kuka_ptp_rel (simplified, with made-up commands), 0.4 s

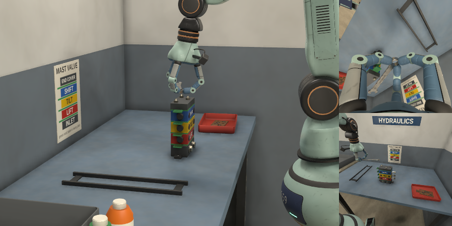R joints 20 -10 119 7 53 -16, 341 -114 239, 15 -2 -99, 98 -12 15, 13, tips 0 -16 131, 13 7 131, -9 9 131. Torso joints 199. Base. Camera 605 1311 505, -16 -96 -22, -99 16 0

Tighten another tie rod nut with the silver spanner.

PTP_REL {A1 -0.10, A2 0.44, A3 1.14, A4 0.22, A5 -1.47, A6 -0.55}
GRIP(0.3)
